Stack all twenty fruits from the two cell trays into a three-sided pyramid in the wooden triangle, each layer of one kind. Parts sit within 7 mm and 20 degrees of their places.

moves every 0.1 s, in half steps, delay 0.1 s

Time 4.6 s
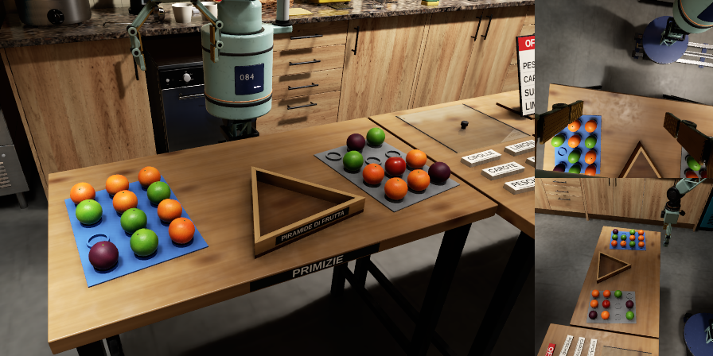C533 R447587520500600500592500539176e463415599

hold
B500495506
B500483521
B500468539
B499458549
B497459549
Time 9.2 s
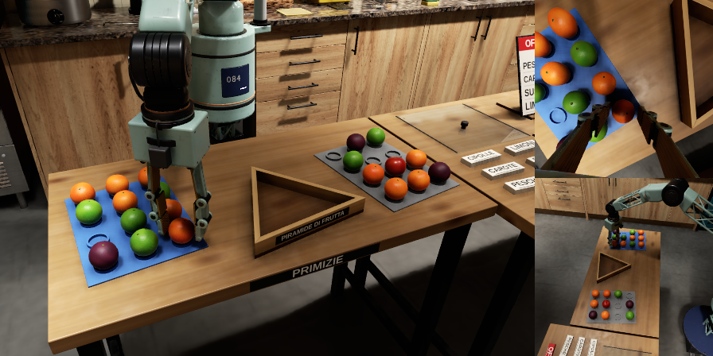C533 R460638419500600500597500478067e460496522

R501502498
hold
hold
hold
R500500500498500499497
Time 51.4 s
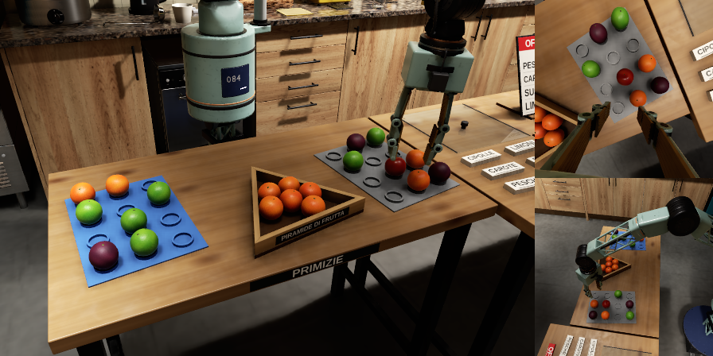C533 R593621467497600500599503486067e541479554

R530536512
R509522503
R502508501
hold
hold
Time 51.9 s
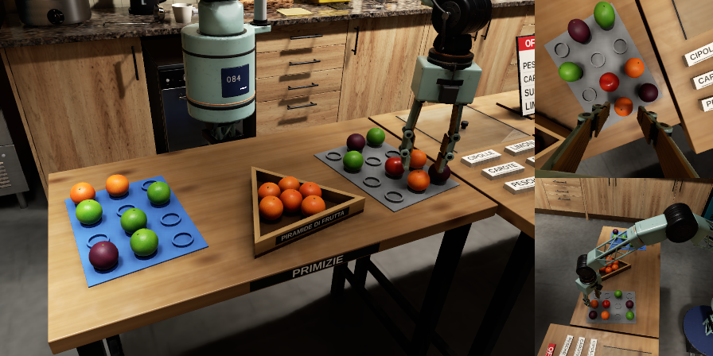C533 R599627470499600500599501487067e543481553

R500522500
R500540500
R500548500
R500536500
R500524500
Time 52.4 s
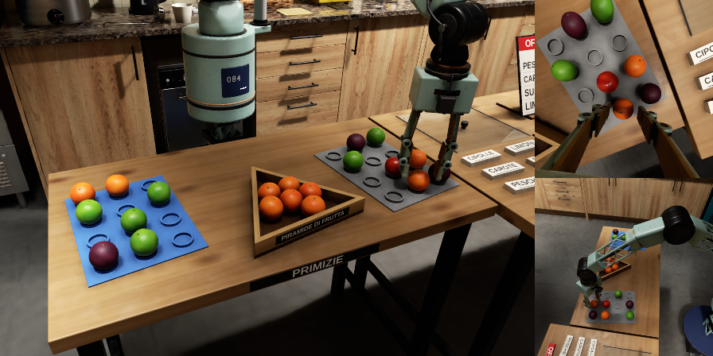C533 R599635470500600500599500487067e544486551

R500514500500500500482
R500504500
hold
hold
hold
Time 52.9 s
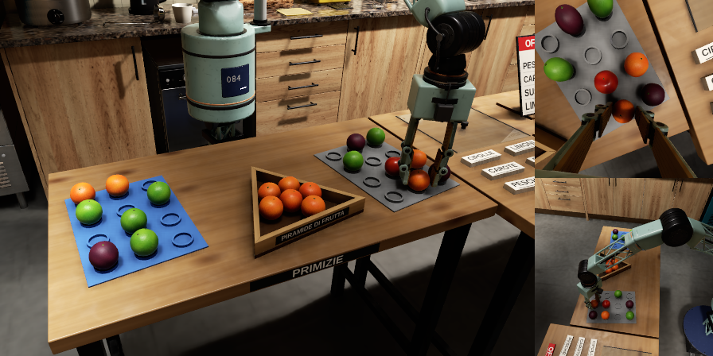C533 R599638470500600500599500487053e544487551

hold
R500500500498500499497
hold
hold
R500478500
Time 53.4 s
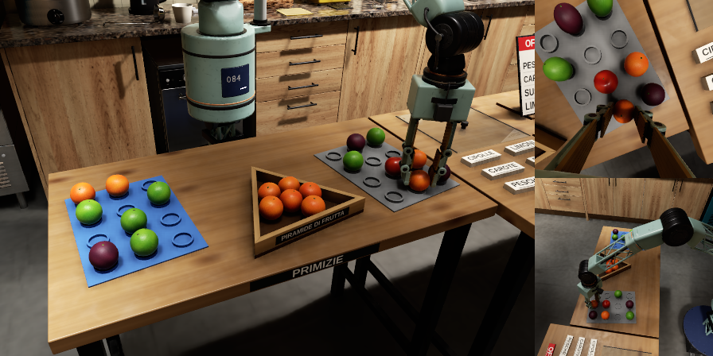C533 R599638470500600499599500487051e544486551

R494456498503498499500
R478434490501496496500
R456430479502494494500
R435434468504488489500
R421448459505480485500
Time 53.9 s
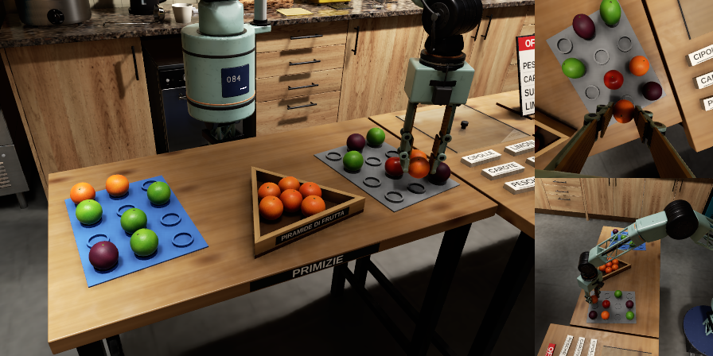C533 R595625468502600500599498490051e539478552

R412464455506478481500
R409472457506478481500
R408478454506478481500
R408484452506478481500
R407490452506478481500
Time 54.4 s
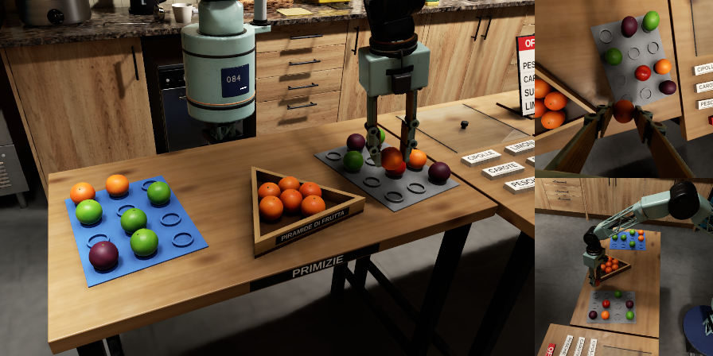C533 R569614455520598507597479512051e512472543

R406496453505478480500
R408500454505480480500
R408504454504480482500
R406512453504478482500
R407516456505478480500
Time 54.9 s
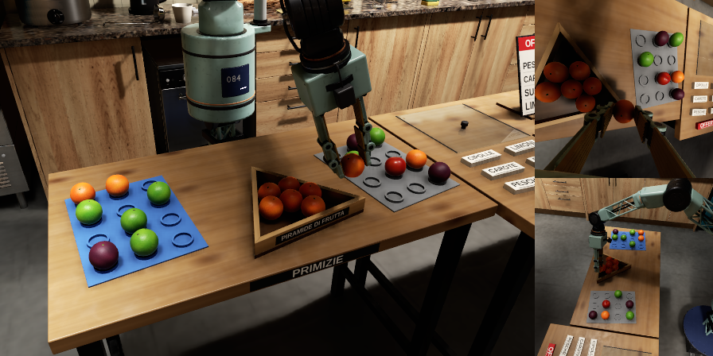C533 R546614444533593515589464528051e494480533

R410526455505478480500
R414534456504480482500
R422548461505482485500
R437558468504486487500
R463558479501492492500
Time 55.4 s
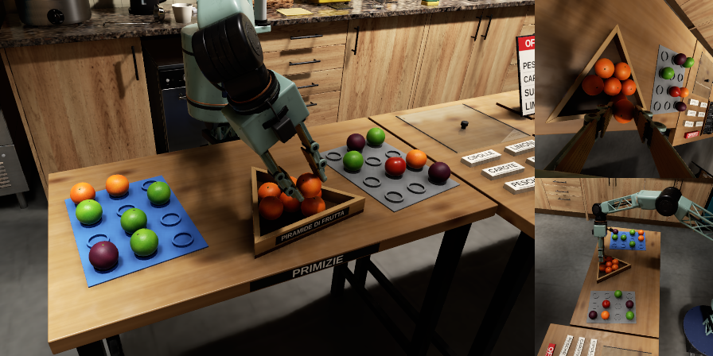C533 R522621432544586527574449543051e475505519

R482546492
R497526497
hold
R502500501
R502498501500500500500
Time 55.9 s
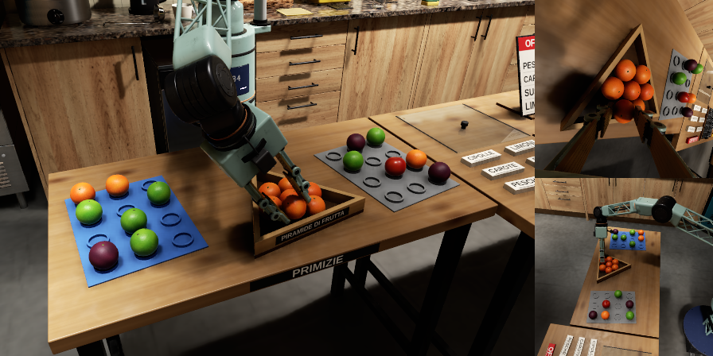C533 R516631429546584529570445545051e471519515

hold
hold
R499508502
R500518500
R502522501
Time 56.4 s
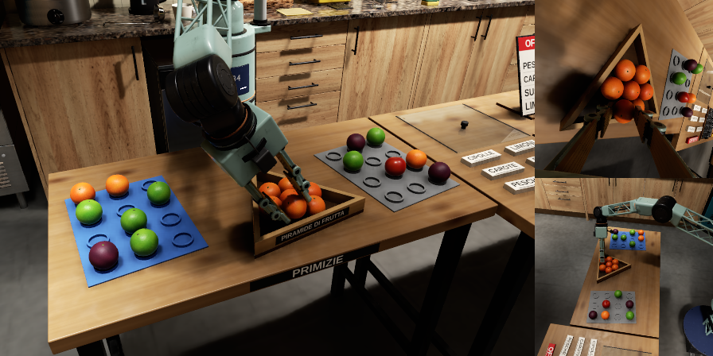C533 R516631429546584529570445546051e471519515

R502516501
R500508500
R498506499500502500509
hold
hold
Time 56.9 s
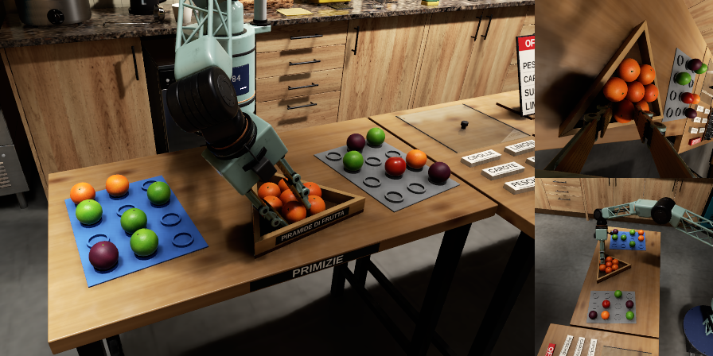C533 R516635430546584529571445545051e471521514

hold
hold
hold
R490482492
R477462488499500502507
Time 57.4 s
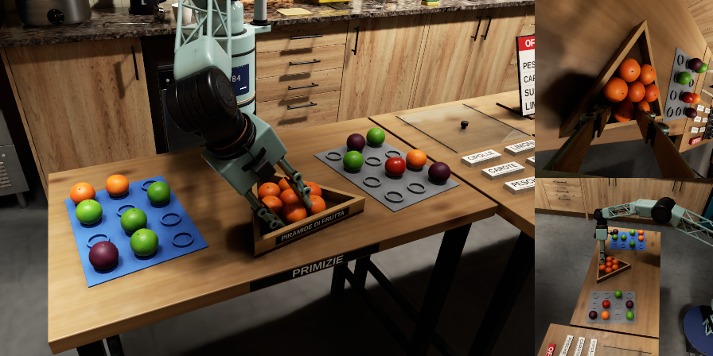C533 R516635429546584529571445545060e470521515

R453446495499502502500
R432442509499504504500
R411452521499512510500
R404466527499520516500
R399476531498524518500
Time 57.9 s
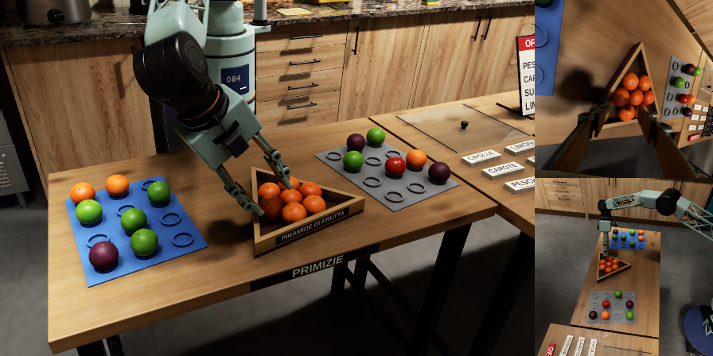C533 R502623430545586526575448542067e463507518

R398482533497524520500
R396484534499524523500
R397488535498524525500
R396492534498524525500
R397492535498524525500
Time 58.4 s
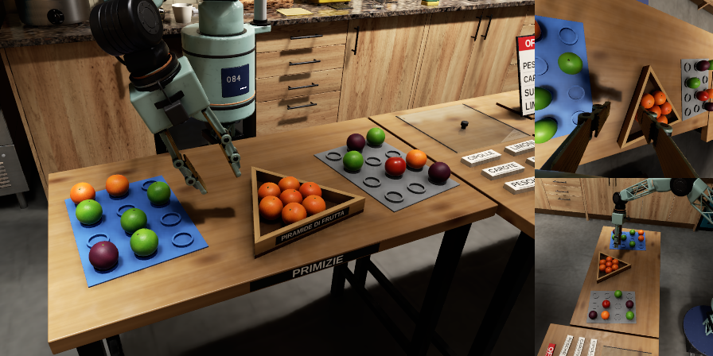C533 R474619439535593514590463523067e451480529

R398496533498524525500
R397498535498524525500
R396502534498526525500
R397506535499526523500
R399510536499524523500
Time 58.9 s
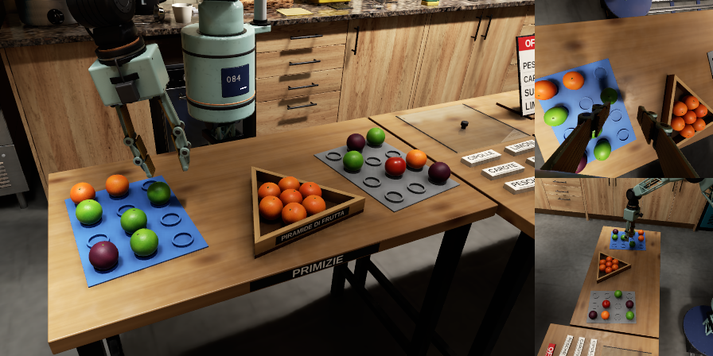C533 R446618449519598504598481500067e443464540

R399514536501524523500
R404520535501522523500
R411528531500518519500
R438536521500510513500
R463536511
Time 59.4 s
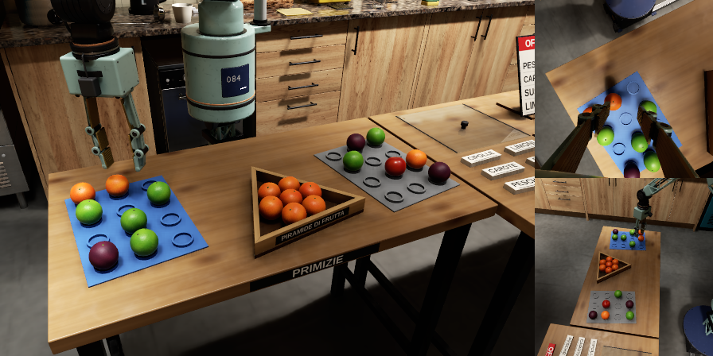C533 R419622459504600500598497479067e434458545

R486524504
hold
hold
hold
R500522500
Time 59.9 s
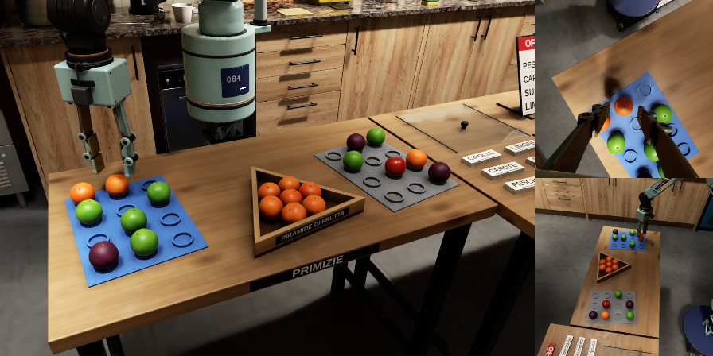C533 R415627461501600500597499478067e432460544

R500540500
R501546498
R500536500
R500522500
R500512500499500502482
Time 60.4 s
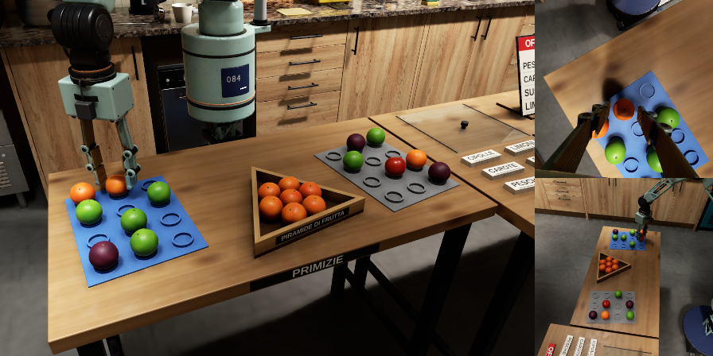C533 R414635461500600500597500478067e432466541

R500504500
R500504500
hold
hold
hold
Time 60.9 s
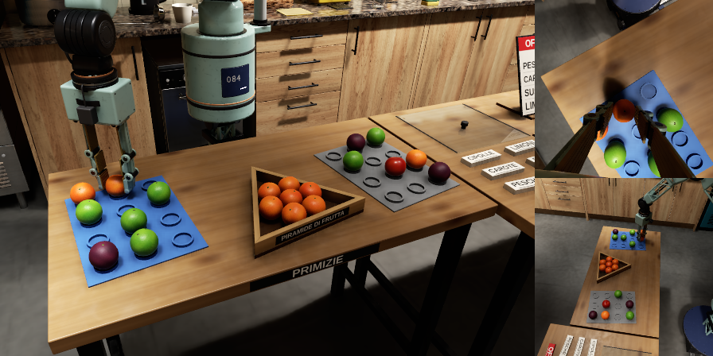C533 R414637461500600500597500478052e432467540

hold
R500500500500500500497
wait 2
R502478501
R507456498
R529438489500502500500
R556438477500504500500
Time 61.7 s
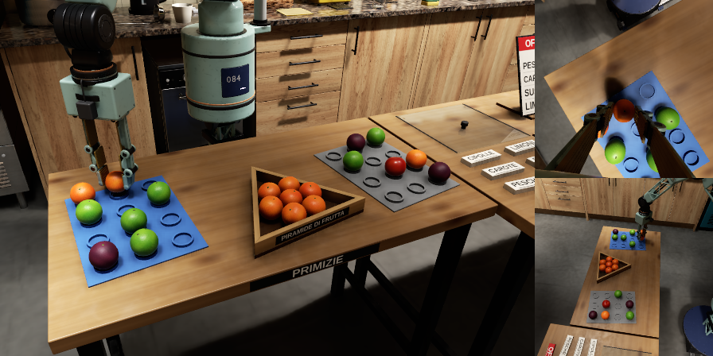C533 R416631461500600500597500477051e434462543

R578448469500506500500
R588458464500506500500
R594472460501508498500
R598478461501508498500
R598484461501508498500
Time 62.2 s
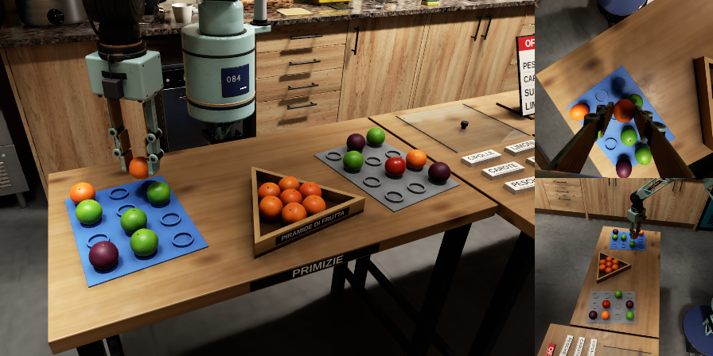C533 R436620452499600500596501472051e446459543

R598486461501508498500
R598490461499508497500
R598496461498508499500
R599498462498508499500
R600502460499508497500
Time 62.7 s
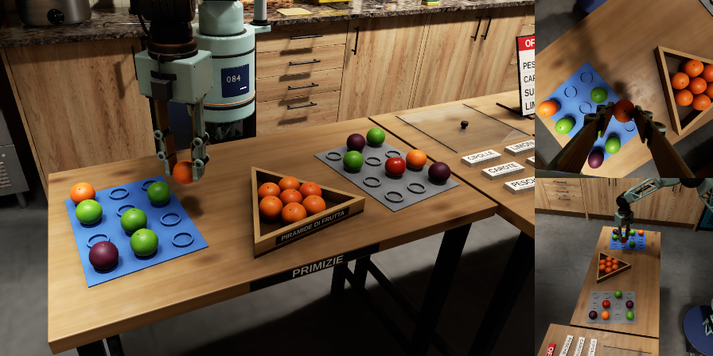C533 R462616441499600501593501464051e462465538

R598506461499506497500
R596510461499506497500
R598516461497508497500
R596522461496508499500
R588534464496506499500
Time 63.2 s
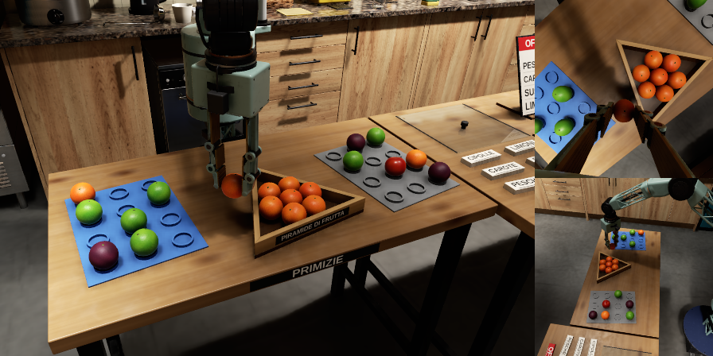C533 R492619430499600501590501457051e481479531

R578542469497506497500
R551544479
R527540488
R508522494
R501508498
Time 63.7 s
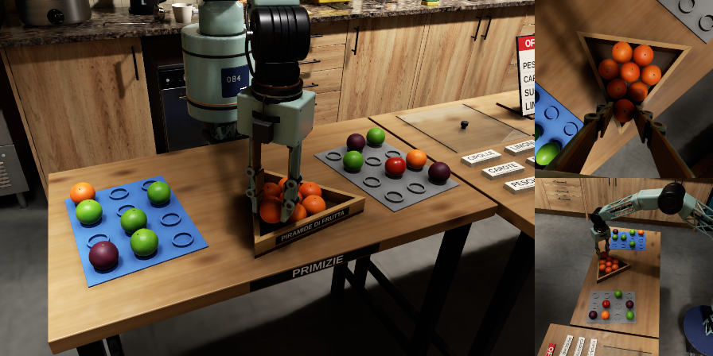C533 R507629424499600501589501454051e488490526

hold
hold
R498510499
R498520499
R498520499
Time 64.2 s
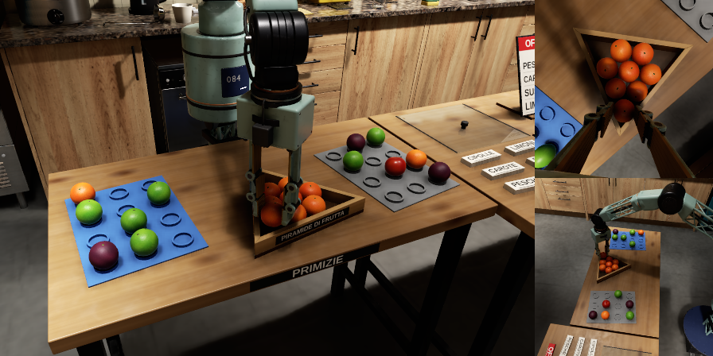C533 R507630423500600500589500454051e488491526

R500508500500500500509
hold
hold
hold
hold
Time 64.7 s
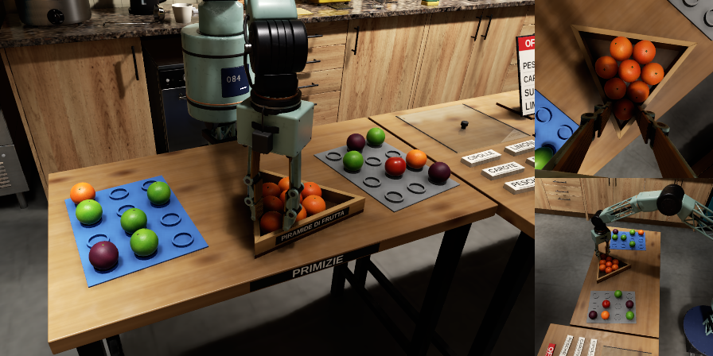C533 R507633423500600500589500454060e488492526

hold
R500478500
R503456503500500500507
R525440519500496500500
R550444538500490500500
R569458553501480503500
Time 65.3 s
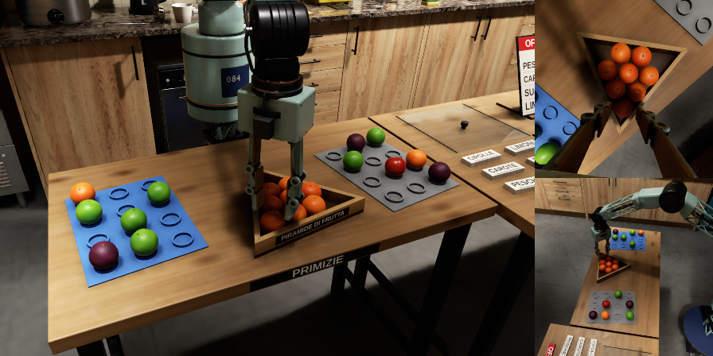C533 R509625425501600500589499455063e489486528

R572472556501470503500
R571486551502464501500
R569488551503462499500
R569488551503462499500
R567492550502462501500
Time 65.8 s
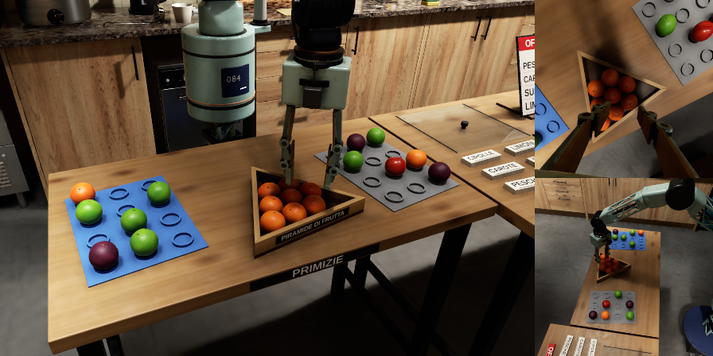C533 R528617439500600499598500481067e500473538

R566492550502462501500
R567496550503464499500
R566498550503464499500
R567496552503462499500
R567498550503464499500
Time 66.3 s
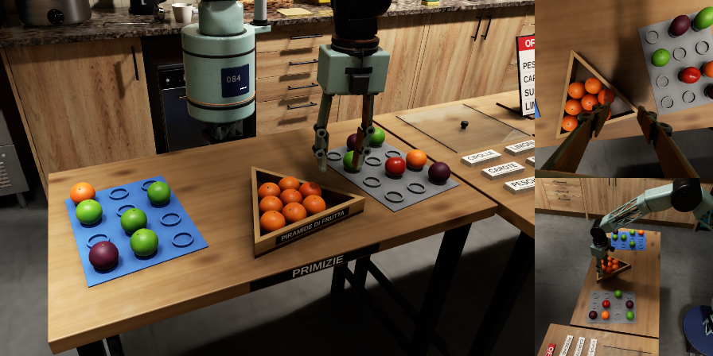C533 R548616454500600499598501521067e513466547

R567500550503464499500
R567500550502464501500
R567502550502462501500
R567504550503462499500
R566504548503464499500
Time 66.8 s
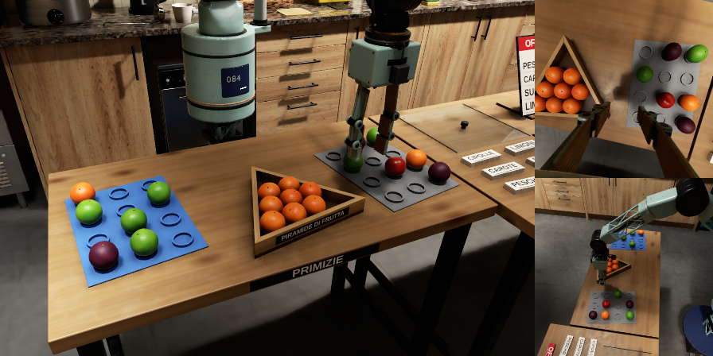C533 R565616466499600499586501551067e522463553

R567504550501464498500
R567506550501462498500
R566508550503464499500
R567510550503464499500
R566512550501464498500
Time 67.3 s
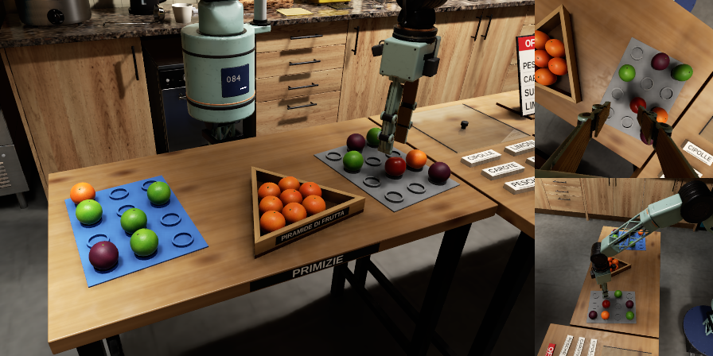C533 R585618481499600500560501580067e535463562

R566514550501464498500
R569524551503466499500
R569530553502474501500
R552532539501484498500
R532530524
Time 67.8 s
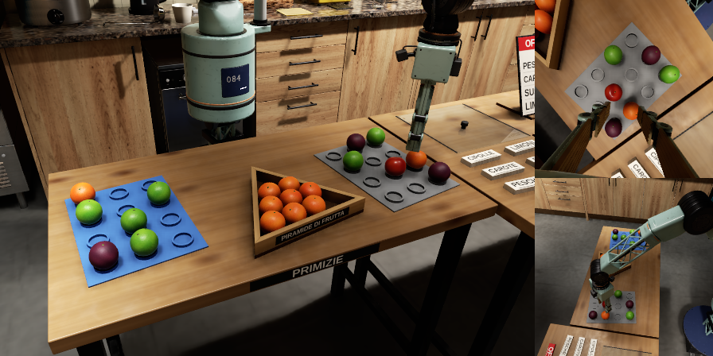C533 R602623493499600500536500593067e545465567

R512520508
R503508503501500498500
hold
hold
R498520499
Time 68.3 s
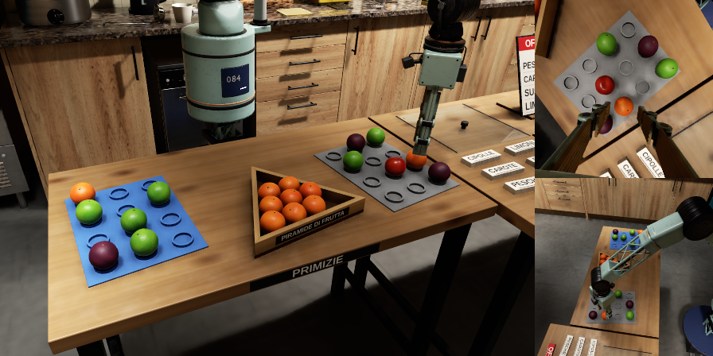C533 R606627497500600500533500595067e549468567

R498538499
R500546500
R500534500
R500522500
R500514500500500500482
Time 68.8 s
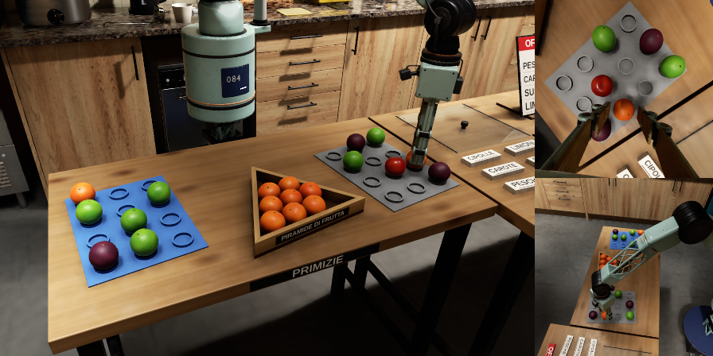C533 R606635497500600500533500595067e550472565

R500504500
R500502500
hold
hold
R500500500500500500496
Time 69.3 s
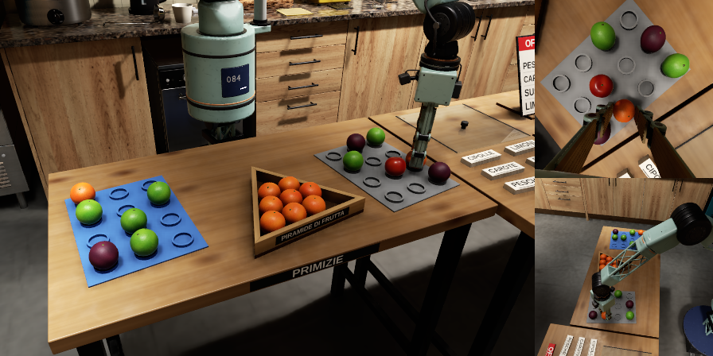C533 R606637497500600500533500595052e551474564

hold
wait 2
R500480500
R497458497
R482436485500498500500
R465430471500496500500
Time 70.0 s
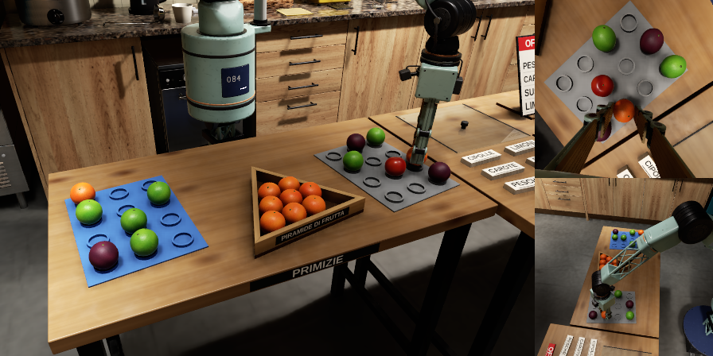C533 R606633496500600500533500595051e549471565

R445438456502492501500
R432454445502488501500
R424472438502486501500
R420478437500486500500
R421486435497486501500
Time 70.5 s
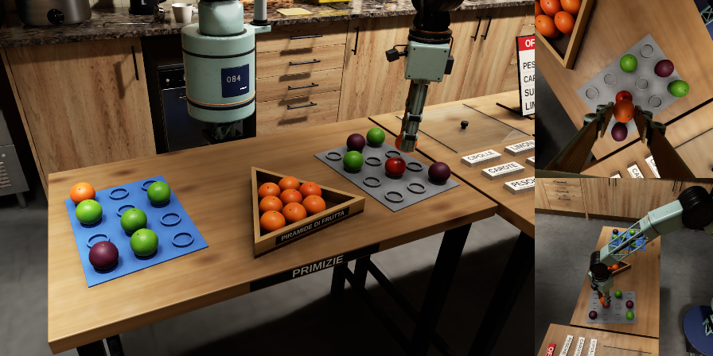C533 R591619484500600501524499597051e537463562

R420492437497486501500
R420498437499488502500
R420502437499488502500
R421508435497486501500
R420512437497486501500
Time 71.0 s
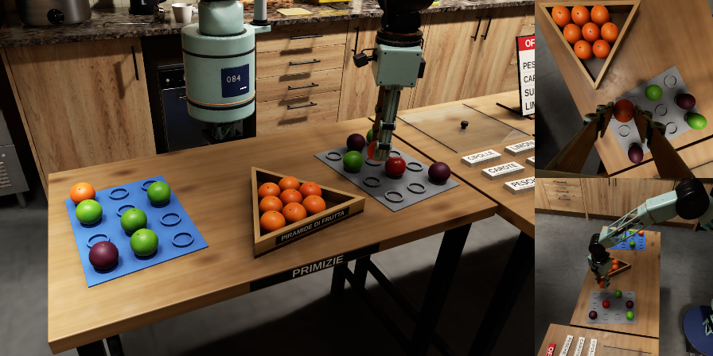C533 R569617467501600501511499599051e523465553

R422518438497486501500
R424524438497486501500
R429530442497488501500
R435538449497492501500
R457542464497496501500
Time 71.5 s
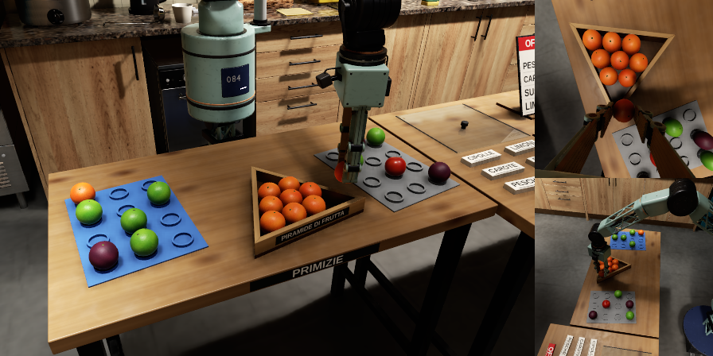C533 R547622451501600501498499600051e511473542

R478534484
R494520494
hold
hold
hold
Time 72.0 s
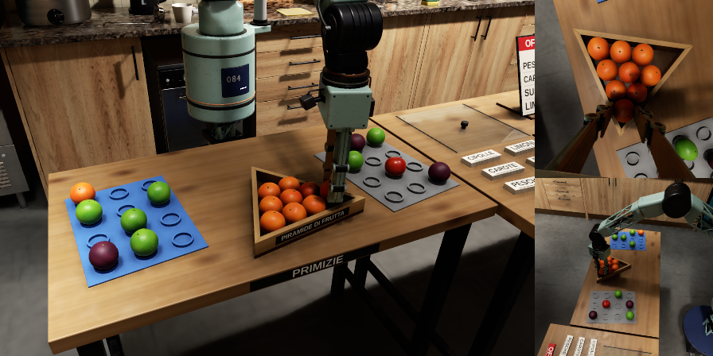C533 R541630445500600500496500600051e508479538

R500510500500498500500
R500520500
R500520500
R500510500500500500510
R500500500498500499509
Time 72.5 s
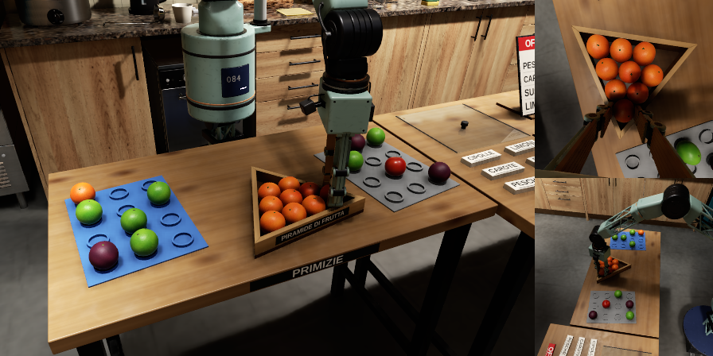C533 R541633445500600500495500600051e509481537

R500500500
hold
hold
hold
hold
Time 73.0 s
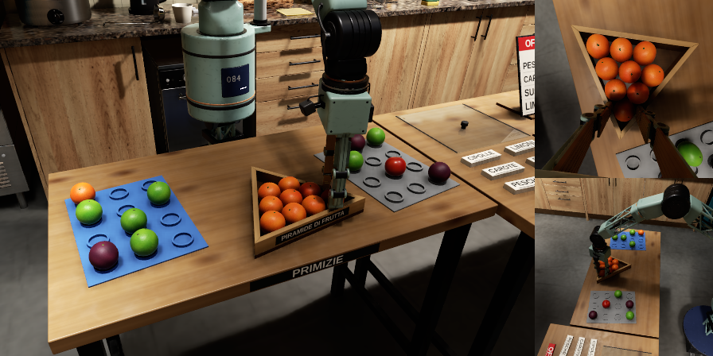C533 R541633445500600500495500600060e509480537

hold
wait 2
R500478500
R496454501500502500507
R465440503
R432446502502504501500
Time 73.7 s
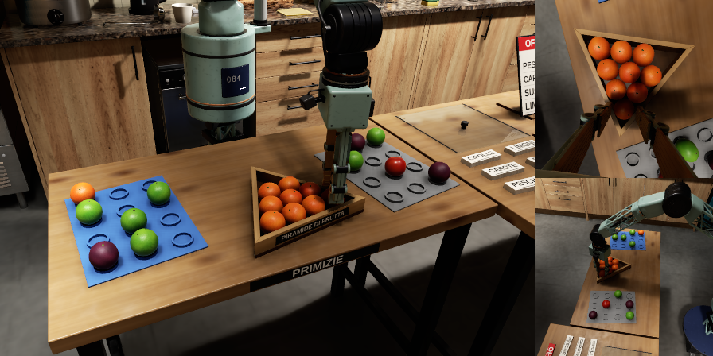C533 R541628446500600499496501600060e508477538

R406460502502512501500
R398472503502518501500
R389482505502522501500
R389484503502524501500
R389490503502524501500
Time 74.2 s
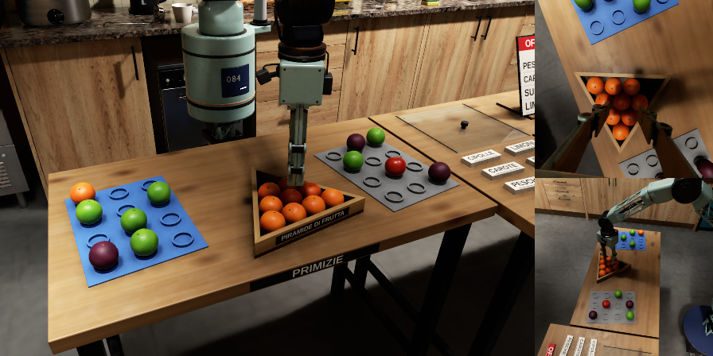C533 R513618447501600499511501599067e489464541

R391492503501524503500
R391494505501526503500
R389494503501526503500
R387496504501524503500
R389498503501524503500
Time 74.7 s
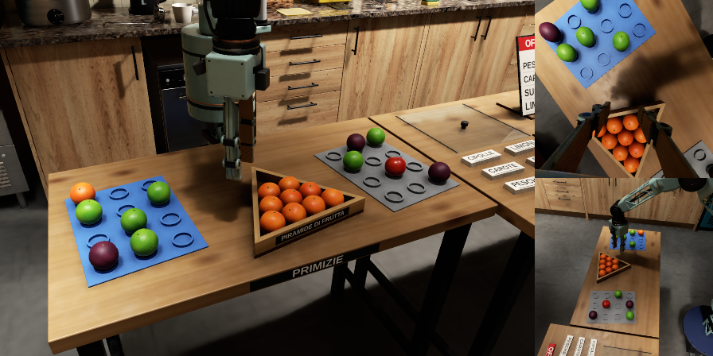C533 R483616448501600500534500594067e472459542

R391500503501524503500
R391502505501524503500
R389502505501526503500
R389504503499526502500
R389506503499524502500
